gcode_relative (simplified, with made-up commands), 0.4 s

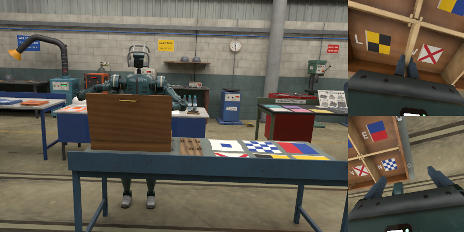R 367 -289 230, -1 -1 -100, 0 -100 1, 110. L 344 120 88, 1 -1 -100, -1 -100 1, 8. Base. Camera 2500 333 663, -98 0 -20, 0 100 3

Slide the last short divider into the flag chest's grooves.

T2 G91 G1 X0.2 Y-0.1 Z-10.1 A0.0 B0.0 C0.0 S0.2
